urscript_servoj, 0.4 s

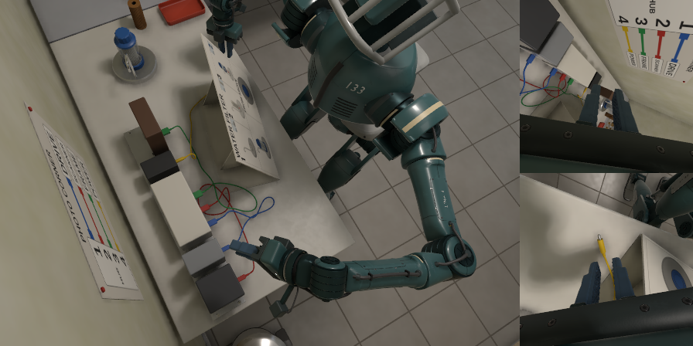R joints 112 131 -117 139 -99 90 -15, 185 -404 84, 5 16 -99, -43 89 12, 19. L joints 97 59 -79 90 122 -57 -127, 567 206 352, 43 -72 -55, 21 -52 83, 19. Torso joints 348. Base. Camera 643 289 1134, -26 -23 -94, -80 59 7
servoj([1.9553, 2.2931, -2.0456, 2.4296, -1.7244, 1.5633, -0.2561]) # right
rq_move(212) # right
servoj([1.6954, 1.0380, -1.3846, 1.5670, 2.1209, -0.9957, -2.2172]) # left
rq_move(212) # left
set_torso([0.348])
set_base([0.000, 0.000, 0.0000])

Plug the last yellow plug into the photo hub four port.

servoj([1.9451, 2.2867, -2.0935, 2.4203, -1.7640, 1.5184, -0.2555]) # right
